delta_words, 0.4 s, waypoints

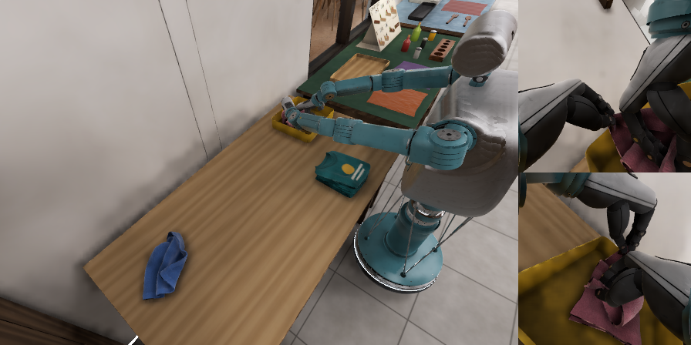R 159 883 1123, -11 99 -11, -88 -4 48, 4, tips 16 40 123, 21 58 124, 4 59 124. L 87 816 1156, -6 76 65, 35 63 -70, 0, tips 16 -38 125, 23 -52 126, 4 -50 126. Base. Camera 1719, -5 75 66, 100 7 0

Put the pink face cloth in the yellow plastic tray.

R left 2 up 16 tipnear 1 close 4t500506498i500496499m500500499 L right 2 up 8 near 2 tipaway 1 tipleft 1t500483494i497511496m500505498 B500500500
